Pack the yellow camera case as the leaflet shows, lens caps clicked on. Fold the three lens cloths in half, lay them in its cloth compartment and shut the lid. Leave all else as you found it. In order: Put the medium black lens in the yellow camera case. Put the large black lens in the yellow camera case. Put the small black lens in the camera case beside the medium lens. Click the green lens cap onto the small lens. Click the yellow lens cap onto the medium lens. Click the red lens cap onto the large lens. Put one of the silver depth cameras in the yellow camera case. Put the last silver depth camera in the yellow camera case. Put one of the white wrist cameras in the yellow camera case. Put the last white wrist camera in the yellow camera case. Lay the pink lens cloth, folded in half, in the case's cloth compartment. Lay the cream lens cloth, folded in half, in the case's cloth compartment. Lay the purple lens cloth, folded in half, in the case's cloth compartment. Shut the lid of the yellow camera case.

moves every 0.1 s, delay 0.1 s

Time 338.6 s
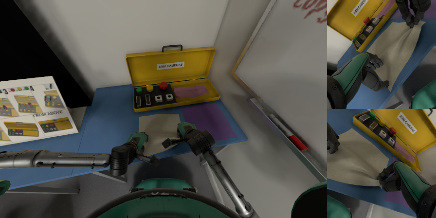C552 R522628304500600499489501599000t513551620i523556627m504560625r488551622l473553609e572601214 L476632294500600501484501401053t515487624i521419625m504420625r487419622l473416609e389563262 E500546

Rt505516492 L500504500
R500499500t505515492i495482492r500499500l500499500 L500504500
Rm501492497 L500504500499500500500
Rt506514493 L499506500
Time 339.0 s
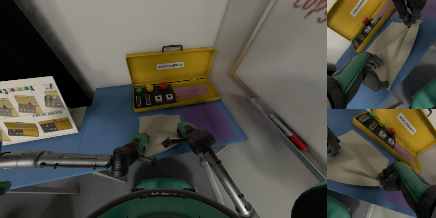C552 R521627305500600499489501599000t512551620i522554626m503561626r488550622l473552609e572601214 L476633294500600501483501401053t515488624i521419625m504420625r487419622l473416609e390564262 E500546

L499506500
Lt501499500
Ri502482493
Lt502499501m500499501
hold
Rt510514494
Lt501495500i500505500m500504500r500505500l500504500
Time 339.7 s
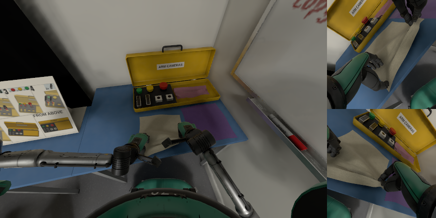C552 R521627305500600499489501599000t508551620i517554626m503563626r488550622l473552609e572601214 L477633294500600500483500401053t514488624i521419625m504420625r487419622l473416609e390564263 E500546

Lm500505500
Li500505500r500505500l500504500
Li500505500m500505500r500506500l500504500
Li500505500m500501500r500506500l500504500
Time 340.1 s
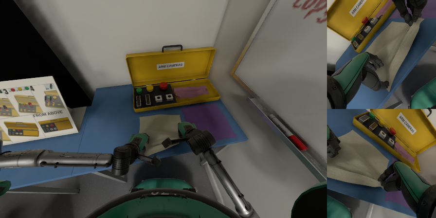C552 R521627305500600499489501599000t508551620i517554626m503563627r488550622l473552609e571601214 L477633294500600501483501401051t514488624i521424625m504421625r487424622l472421609e390564263 E500546

Li500505500r500506499l500504500
Lt501499500i500505500r500506500l500504500
Lr500506500l500504500
Li500501500r500502500l500502500
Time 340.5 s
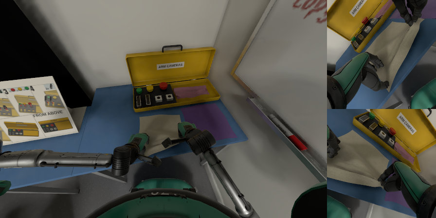C552 R521627305500600499489501599000t508551620i517554626m503563627r488550622l473552609e571601214 L477633294500600501483501401050t514489624i521426626m504421625r487431622l472426609e390564263 E500546

Lt501489499i500505499m500502499r500497500
Lt502478497i500510498m500505499
Lt503470495i500515497m500507499
Lt503472495i500516497m500507499r500501500l500501500
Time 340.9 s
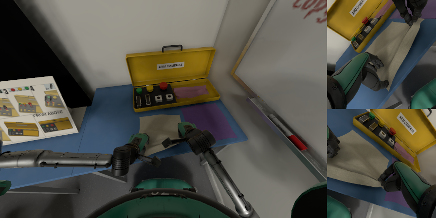C552 R521627305500600499489501599000t508551620i517554626m503563627r488550622l473552609e571601214 L477634294500600501483501401042t514483624i521427625m504425625r487430622l472427609e390564263 E500546

Lt502479495i499515497m500507499r500504500l500505500
Lt501490497i499515497m500508499r500507500l500507500
Lt500494498i499515497m500507499r500507500l500507500
Lt500496499i500514497m500506500r500506500l500506500
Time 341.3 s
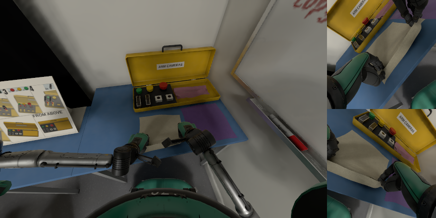C552 R521627305500600499489501599000t508551620i517554626m503563627r488550622l473552609e571601214 L477634295501600502483502401005t517456618i521438624m504434623r487435622l472433609e390564262 E500546

Lt500496499i500511497m500505500r500505500l500505500
Lt500495499i500512497m500504500r500504500l500505500
Lt500494498i499513496m500504499r500504500l500504500
Lt500493498m500504499r500504500l500504500
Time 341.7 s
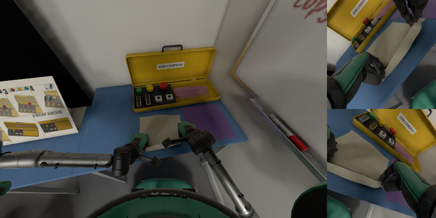C552 R521627305500600499489501599000t508551620i517554626m503563627r488550622l473552609e572601214 L477634295501600502483502401000t517455619i521441624m504440623r487441622l472439609e390564262 E500546

Li499514496m500504500r500504500l500503500
Lt500492497
Lt500491497i499516496m501503500r500502500l501502500
Rt510513494 Li499516495m501503499r500502500l501503500
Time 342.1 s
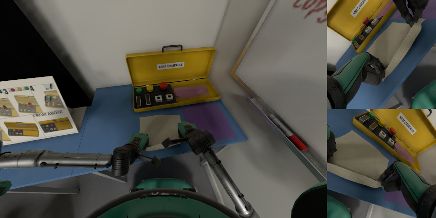C552 R521627305500600499489501599000t508551620i517554626m503563627r488550622l473552609e571601214 L477634295501600502483502401000t517455620i521441625m504443624r487445622l472443609e390564262 E500546

R501499501500501500500t509512495i502483493m502491496 L499502497m500503499r500503500
R501497501500502500500t509511496i502484494 L498499497m500504499l500503500
R500495502500503500500m501492496 L498493500t500491497
R499494502500503500500t508510496 L498488503r500501499
